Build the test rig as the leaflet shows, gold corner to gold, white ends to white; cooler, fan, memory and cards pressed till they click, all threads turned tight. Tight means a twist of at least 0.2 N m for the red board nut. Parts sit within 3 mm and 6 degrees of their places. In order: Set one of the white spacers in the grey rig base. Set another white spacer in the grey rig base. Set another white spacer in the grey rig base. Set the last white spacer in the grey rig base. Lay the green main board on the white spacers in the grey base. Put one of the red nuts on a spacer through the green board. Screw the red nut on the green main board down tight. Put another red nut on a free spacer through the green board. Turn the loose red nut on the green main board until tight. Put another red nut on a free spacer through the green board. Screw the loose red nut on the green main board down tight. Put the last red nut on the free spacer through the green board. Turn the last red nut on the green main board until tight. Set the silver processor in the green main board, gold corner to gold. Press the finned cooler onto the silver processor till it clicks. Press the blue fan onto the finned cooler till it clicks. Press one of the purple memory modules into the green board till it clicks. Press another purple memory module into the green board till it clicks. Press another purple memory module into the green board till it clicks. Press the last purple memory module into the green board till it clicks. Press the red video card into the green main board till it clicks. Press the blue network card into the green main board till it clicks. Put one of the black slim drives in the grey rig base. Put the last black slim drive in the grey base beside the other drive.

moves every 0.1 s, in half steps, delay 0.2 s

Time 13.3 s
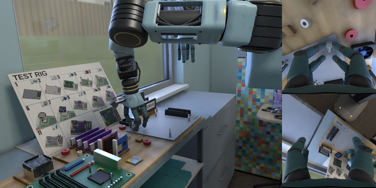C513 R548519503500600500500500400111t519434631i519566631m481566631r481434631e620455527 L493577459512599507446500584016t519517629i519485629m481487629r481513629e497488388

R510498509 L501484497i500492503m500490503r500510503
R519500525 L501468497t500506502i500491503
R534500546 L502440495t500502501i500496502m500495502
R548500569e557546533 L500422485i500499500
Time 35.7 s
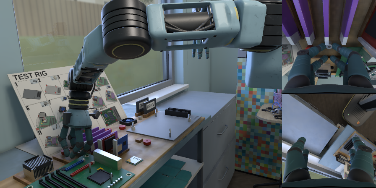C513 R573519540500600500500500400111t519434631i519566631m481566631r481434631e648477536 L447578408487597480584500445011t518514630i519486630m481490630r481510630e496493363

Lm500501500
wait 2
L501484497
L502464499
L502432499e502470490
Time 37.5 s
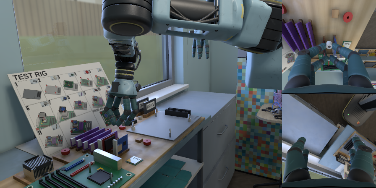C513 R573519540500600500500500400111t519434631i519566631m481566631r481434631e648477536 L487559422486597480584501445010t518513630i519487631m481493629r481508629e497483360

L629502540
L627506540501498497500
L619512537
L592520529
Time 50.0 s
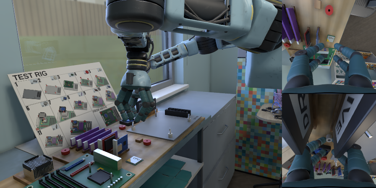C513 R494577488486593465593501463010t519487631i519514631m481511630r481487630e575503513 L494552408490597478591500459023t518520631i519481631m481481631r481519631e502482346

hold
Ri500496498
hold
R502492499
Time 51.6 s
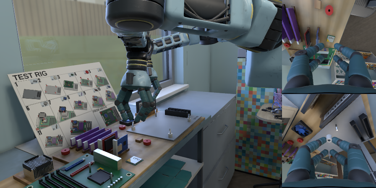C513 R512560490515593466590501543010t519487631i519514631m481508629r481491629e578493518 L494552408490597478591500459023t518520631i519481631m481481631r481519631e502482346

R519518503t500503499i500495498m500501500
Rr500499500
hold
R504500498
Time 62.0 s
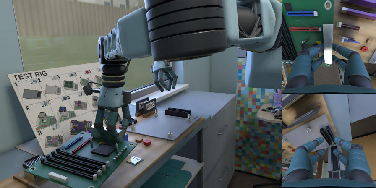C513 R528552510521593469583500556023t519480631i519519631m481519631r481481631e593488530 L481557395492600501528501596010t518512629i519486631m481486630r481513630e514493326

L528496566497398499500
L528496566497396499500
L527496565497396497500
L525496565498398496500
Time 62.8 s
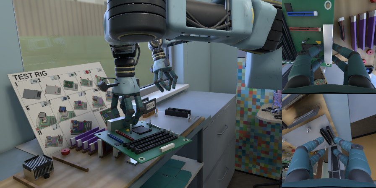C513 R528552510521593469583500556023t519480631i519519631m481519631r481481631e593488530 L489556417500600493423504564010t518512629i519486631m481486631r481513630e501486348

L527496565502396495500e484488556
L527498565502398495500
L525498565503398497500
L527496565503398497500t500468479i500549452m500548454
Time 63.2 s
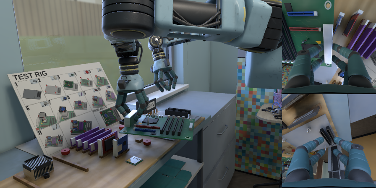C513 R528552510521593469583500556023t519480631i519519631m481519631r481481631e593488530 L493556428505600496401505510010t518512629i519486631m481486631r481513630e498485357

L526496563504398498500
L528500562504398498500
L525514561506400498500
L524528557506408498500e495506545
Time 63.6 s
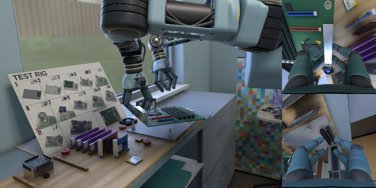C513 R528552510521593469583500556023t519480631i519519631m481519631r481481631e593488530 L497556439506600501412506454010t518512629i519486631m481486630r481513630e496484365

L517538541504434498500e496510536
L511540521504462498500e497512525
L505528507
hold
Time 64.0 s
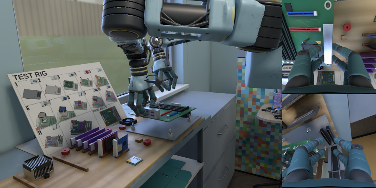C513 R528552510521593469583500556023t519480631i519519631m481519631r481481631e593488530 L500562448505600505444507417010t518512629i519486631m481486630r481513630e496485372

hold
hold
hold
L502498499
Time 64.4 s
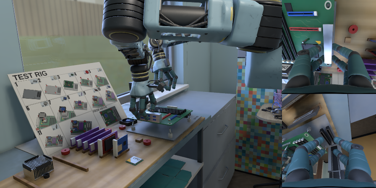C513 R528552510521593469583500556023t519480631i519519631m481519631r481481631e593488530 L500564449505600506446508416010t518512629i519486631m481486630r481513630e496486372

L502498499501500497500
hold
L503498497t500468480i500549451m500548453
hold
hold
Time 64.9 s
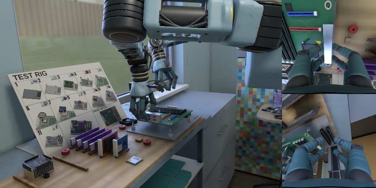C513 R528552510521593469583500556023t519480631i519519631m481519631r481481631e593488530 L501565448506600506446508416010t518512629i519486631m481486630r481513630e496486372

hold
L502498499
L502500499504500498500
L502504499
L502506499
L500508500
L500510500
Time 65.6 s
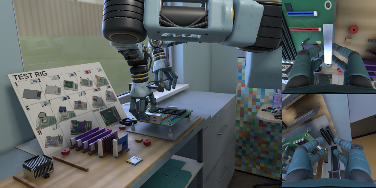C513 R528552510521593469583500556023t519480631i519519631m481519631r481481631e593488530 L501566448506600507446509416010t518512629i519486631m481486630r481513630e496487372

L502510499
L502510499
L502510499
L501510497
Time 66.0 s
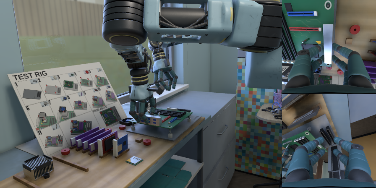C513 R528552510521593469583500556023t519480631i519519631m481519631r481481631e593488530 L500568449506600507446509416010t518512629i519486631m481486630r481513630e495488372

L502510499
L502510499
L502510499
L502510499
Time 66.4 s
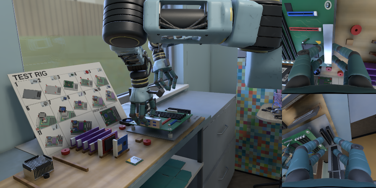C513 R528552510521593469583500556023t519480631i519519631m481519631r481481631e593488530 L500570449506600507446509416010t518512629i519486631m481486630r481513630e495489373

L503510497t500469481i500549450m500548452r500454459
L503508497
L504508498
L502504499
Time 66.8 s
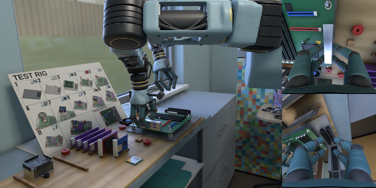C513 R528552510521593469583500556023t519480631i519519631m481519631r481481631e593488530 L500572448506600507446509416010t518513629i519486631m481486630r481513630e495490373

hold
L502494499
hold
hold
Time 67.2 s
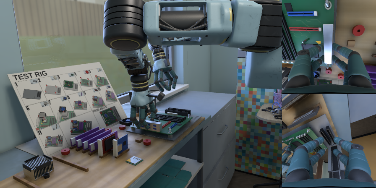C513 R528552510521593469583500556023t519480631i519519631m481519631r481481631e593488530 L500572449506600507446509416010t518513629i519486631m481486630r481513630e495490373

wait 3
L502500499t500481491i500535477m500533478r500470482
Lt500498500i500504499m500504499r500497499
Lt500502500i500498500m500498500r500502500
Lt500504500i500496500m500496500r500504500
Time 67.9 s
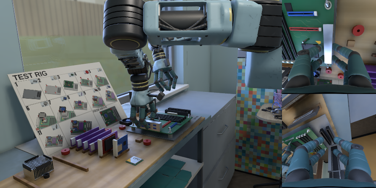C513 R528552510521593469583500556023t519480631i519519631m481519631r481481631e593488530 L500572449506600507446509416011t518513629i519486631m481486631r481513630e495490373

Li500497499
hold
Lt500501500i500497500m500498500r500502500
Lt500502501m500498500r500503501
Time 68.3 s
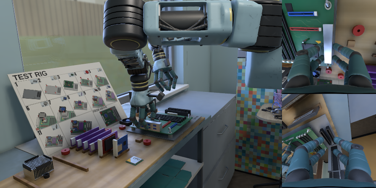C513 R528552510521593469583500556023t519480631i519519631m481519631r481481631e593488530 L500572449506600508446510416020t519517630i519481631m481481631r481517630e495490373

Lt500503501i500498500r500503501
Lt500503501r500503501
Lm500499500
hold
Lt500501500
hold
L501496497
L501486497
L503470497501500502500t500504500i500496500m500496500r500504500
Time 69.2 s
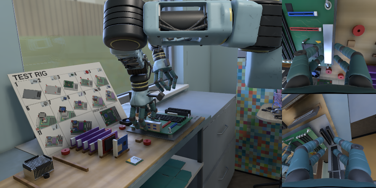C513 R528552510521593469583500556023t519480631i519519631m481519631r481481631e593488530 L500572449506599508446510416026t518521631i519479631m481479631r481520631e495490373

L502444488503504507500
L503424475506508515500i500497500
L500434442513520531500
L498460408520532548500
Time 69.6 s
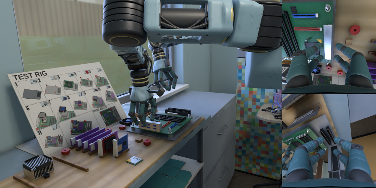C513 R528552510521593469583500556023t519480631i519519631m481519631r481481631e593488530 L500565447503600509444509417032t518524631i519476631m481476631r481524631e496487369

L499504399524536553500
L504536412525534546500e540546373
L507550443517524530500e529550419
L506548472509512516500e515540457
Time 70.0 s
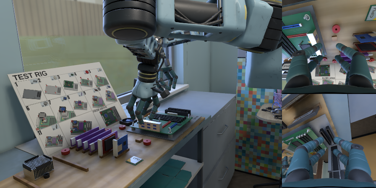C513 R529552510521593469583500556023t519480631i519519631m481519631r481481631e593488530 L499563433480595523429502430033t518525631i519476631m481475631r481524631e500487348

L502534490e504528490
hold
hold
hold
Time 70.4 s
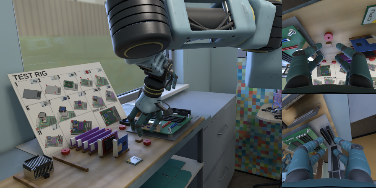C513 R528552510521593469583500556023t519480631i519519631m481519631r481481631e593488530 L499569429475593528425500434033t518525631i519476631m481475631r481524631e503493342

hold
hold
L503508501500506500500
L503518503499512498500
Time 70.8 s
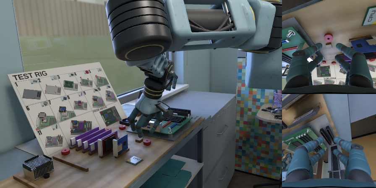C513 R528552510521593469583500556023t519480631i519519631m481519631r481481631e593488530 L499569429475592528425500434033t518525631i519476631m481475631r481524631e503493342

L504530505499516498500
L504536505499516498500
L503534503500512500500
L503528501
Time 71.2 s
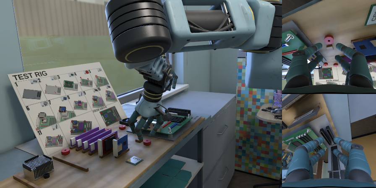C513 R528552510521593469583500556023t519480631i519519631m481519631r481481631e593488530 L499574430478593530421500439033t518525631i519476631m481475631r481524631e502495343

hold
L502508499
hold
Lt500496500i500505500m500505500r500495500
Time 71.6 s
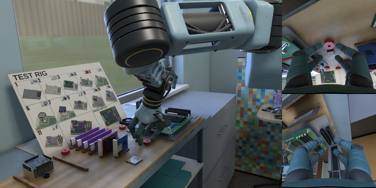C513 R528552510521593469583500556023t519480631i519519631m481519631r481481631e593488530 L500577430478593530419500442033t518525631i519476631m481475631r481524631e502496344

hold
Lt500496500i500505500r500495500
Li500502500m500501500r500499500
Lt500497499i500506498m500505498r500494498
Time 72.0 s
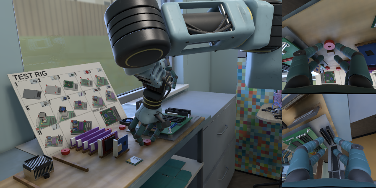C513 R528552510521593469583500556023t519480631i519519631m481519631r481481631e593488530 L500577430478593530419500442026t518521631i519479631m481479631r481520631e502496344

Lt500494498i500511496m500510497r500489496
Lt500493498i500513496m500511497r500488496
Lt500495499i500509498m500507498r500493498
Lt500494499m500504499
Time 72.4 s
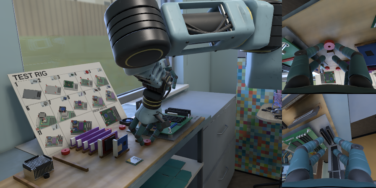C513 R528552510521593469583500556023t519480631i519519631m481519631r481481631e593488530 L500577430478593530419500442021t519519630i519482630m481487629r481512628e502496344

Lr500499500
Lt500493498i500510497m500502500r500498500
hold
hold
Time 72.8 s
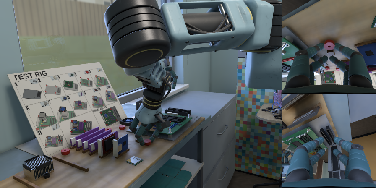C513 R528552510521593469583500556023t519480631i519519631m481519631r481481631e593488530 L500577430478593530419500442021t519519630i519482631m481491628r481508628e502496344

L502484499
L503466501t500495498i500509497m500499500r500501500
L502436504500502500500t500496499i500507498m500497501r500503501
L498416512500504500500t500497499i500506498m500496501r500504501
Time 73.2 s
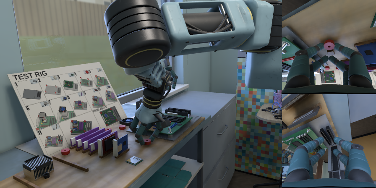C513 R528552510521593469583500556023t519480631i519519631m481519631r481481631e593488530 L500575430478593530419500442021t519518630i519482631m481491628r481507628e502495343

L486418540500516500500t500495499i500508498m500499501r500502501
L475436571500528500500t500493498i500511496m500502499r500498499
L466462596500538500500m500504499r500496499
L462482607500542500500t500492498i500512496m500504498
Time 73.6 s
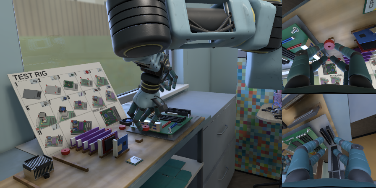C513 R529552510521593469583500556023t519480631i519519631m481519631r481481631e593488530 L498563435481593532415500448021t519519630i519482631m481489629r481510629e501491345

L461494609500542500500t500493498m500502499e472488598
L463500604503540501500t500494498i500510497m500499500r500501500
L472506583503530501500t500496499i500507498m500497501r500503501
L481512558503522501500i500506499m500496502r500505502
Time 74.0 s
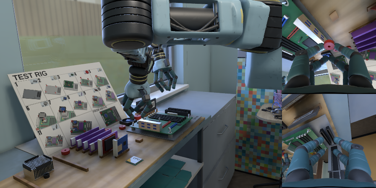C513 R528552510521593469583500556023t519480631i519519631m481519631r481481631e593488530 L491561453489593535405500469020t519518630i519482631m481492628r481507628e497489360

L489510531t500497500i500505499m500495502r500505502
hold
Lt500498500
Li500504499m500498501r500502501
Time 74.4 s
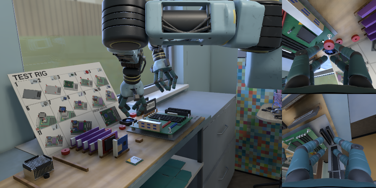C513 R528552510521593469583500556023t519480631i519519631m481519631r481481631e593488530 L489563461493593536402501478022t518519631i519481631m481488629r481512629e496490367

L502500499m500498501r500502501
Lt500498499i500503499m500498501r500502501
L502502499m500498500r500502500
L502504499m500498500
L502508499
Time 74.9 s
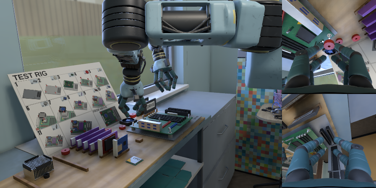C513 R528552510521593469583500556023t519480631i519519631m481519631r481481631e593488530 L488563461492593537402500478022t518519631i519481631m481485630r481514630e496490367

L502510499i500505499m500501500r500499500
L502512499t500494498i500510497m500506498r500494498
L502512499t500492498i500513496m500509497r500491497
L502512499i500512496
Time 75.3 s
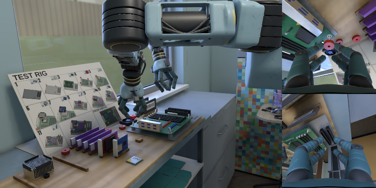C513 R528552510521593469583500556023t519480631i519519631m481519631r481481631e593488530 L488565461492593537402500478021t518519631i519481631m481485630r481514630e495491368

L502512499t500494498i500510497m500503499r500497499
L502512499t500496499i500508498m500498501r500502501
L502514499t500497499i500506498m500496502r500505502
L502514499i500505498m500495502r500505502
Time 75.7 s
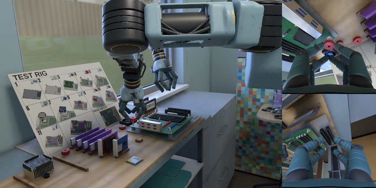C513 R528552510521593469583500556023t519480631i519519631m481519631r481481631e593488530 L488567461492593536402500478021t518518631i519481631m481491628r481508628e495492368

L502512499t500498499m500496501r500504501
L502512499i500504499m500496501r500503501
L501512497t500498500r500503501
Lt500497499i500505498m500499500r500501500
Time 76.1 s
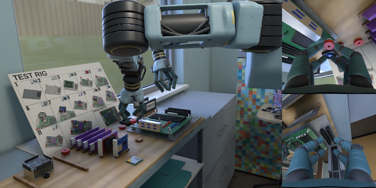C513 R528552510521593469583500556023t519480631i519519631m481519631r481481631e593488530 L488569461492593537402500478022t518519631i519481631m481486630r481512630e495493369

L502504499t500494498i500510497m500505498r500496498
Li500509498m500504499r500496499
L502500499t500495499i500509498
Li500509497m500502499r500498499
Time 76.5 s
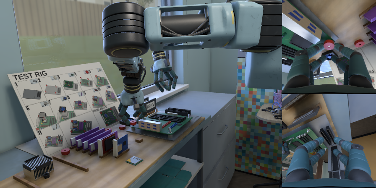C513 R528552510521593469583500556023t519480631i519519631m481519631r481481631e593488530 L488570461492593536402500478021t518518631i519481631m481488629r481511629e495494369

Lt500496499i500508497m500500501r500501500
Lt500497499i500505498m500499500r500501500
Lt500499500i500502500
Lt500501500i500499500
Lt500503500i500497500m500497500r500503500
Lt500505500i500495500m500495500r500505500
Li500496500
Lt500501500i500498500m500494501r500507501
Lm500494502r500507502
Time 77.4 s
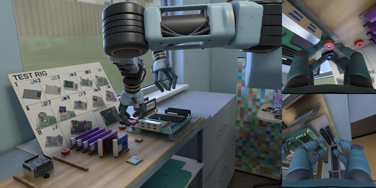C513 R528552510521593469583500556023t519480631i519519631m481519631r481481631e593488530 L488571461492593536402500478028t518522631i519478631m481486629r481513629e495494369

Lt500499500m500494502r500507502
hold
hold
L502484499m500498500r500502500
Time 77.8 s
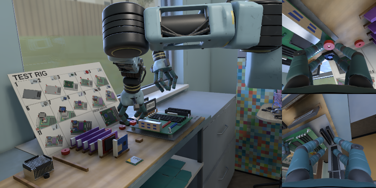C513 R528552510521593469583500556023t519480631i519519631m481519631r481481631e593488530 L488571461492593536402500478030t518523631i519476631m481479631r481521631e495494369

L501470497498504501500t500495500i500506500m500505500r500496500
L500462496492526501500m500505500
L497464493483552501500t500495500i500506500
L494474492477574501500t500495500i500506500m500505500r500496500
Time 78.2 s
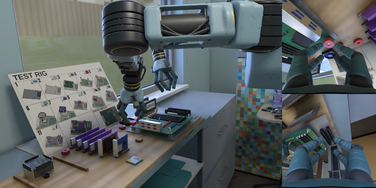C513 R528552510521593469583500556023t519480631i519519631m481519631r481481631e593488530 L488566460494594535401499486022t518519631i519481631m481482631r481519631e495492368

L494486490470588502500t500496500i500505500m500504500r500496500
L494494490470594506500t500499500i500501500m500501500r500498500e500494556
L495496489472596510500t500492497i500513495m500512495r500488496e501490556
L495496489473596513500t500499500i500501500m500501500r500498500
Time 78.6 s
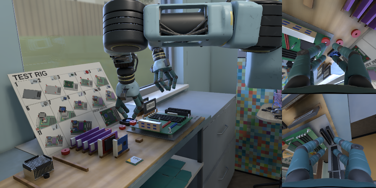C513 R528552510521593469583500556023t519480631i519519631m481519631r481481631e593488530 L487564459506598519406499534013t518515631i519485631m481485631r481516631e495491374

L496498486475594517500t500492497i500514494m500513495r500488495
L496502486476592521500t500503502i500496502m500496502r500503502
L497506488481588523500
L496514491486568519500t500504502
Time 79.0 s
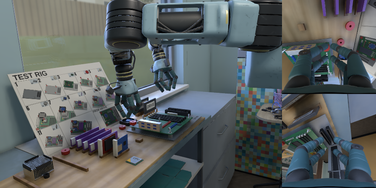C513 R528552510521593469583500556023t519480631i519519631m481519631r481481631e593488530 L486564457503600504432499573000t518509629i519494628m481493628r481508628e496490381

L500522494493546514500
L500520496
Li500499500
hold
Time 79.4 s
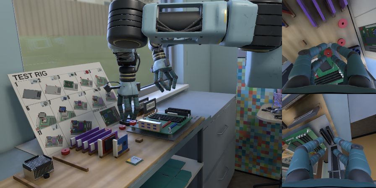C513 R528552510521593469583500556023t519480631i519519631m481519631r481481631e593488530 L485567455495600498458500591010t518513631i519487631m481487631r481513631e496490383

hold
L502498499498500501500
hold
hold
hold
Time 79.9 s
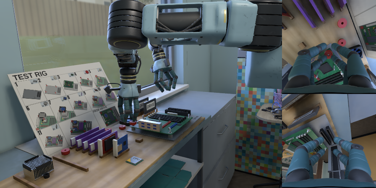C513 R528552510521593469583500556023t519480631i519519631m481519631r481481631e593488530 L485568455494600498459500591011t518513631i519487631m481487631r481513631e496490384

L502510495
L502518495500508500500
L501516502500544500500
L499510509500588500500
